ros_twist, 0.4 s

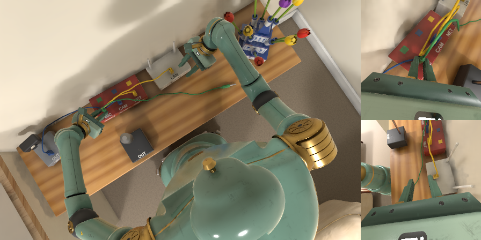R 429 -147 180, -3 63 -78, 100 4 -1, 36. L 487 213 65, 26 -63 -73, -93 -37 -1, 13. Base. Camera 205 26 1227, 7 -5 -100, -54 -84 0

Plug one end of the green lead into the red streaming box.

right_twist: {linear: {x: 0.000, y: 0.000, z: 0.000}, angular: {x: 0.00, y: 0.00, z: 0.00}}
right_gripper: {position: 0.036}
left_twist: {linear: {x: -0.001, y: -0.002, z: 0.020}, angular: {x: 0.00, y: 0.00, z: 0.00}}
left_gripper: {position: 0.000}
cmd_vel: {linear: {x: 0.000, y: 0.000}, angular: {z: 0.000}}
